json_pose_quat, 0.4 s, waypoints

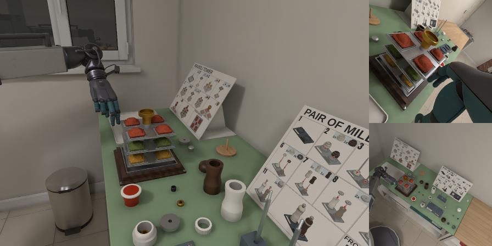R 567 375 141, 1 0 -100, 54 -84 0, 67, tips 15 7 122, 26 89 122, 6 88 123, -9 32 79, -18 32 70. Base. Camera 780 -378 452, 6 92 -40, 100 -5 4
{"arm": {"position": [0.567, 0.375, 0.141], "rotation": [0.000, 0.959, 0.283, 0.005], "gripper": 0.067, "thumb": [0.015, 0.007, 0.122], "index": [0.026, 0.089, 0.122], "middle": [0.006, 0.088, 0.123], "ring": [-0.009, 0.032, 0.079], "little": [-0.018, 0.032, 0.070]}, "base": [0.000, 0.000, 0.000]}

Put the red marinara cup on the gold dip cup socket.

{"arm": {"position": [0.560, 0.371, 0.142], "index": [0.024, 0.089, 0.123], "ring": [-0.009, 0.032, 0.078], "little": [-0.018, 0.033, 0.070]}}
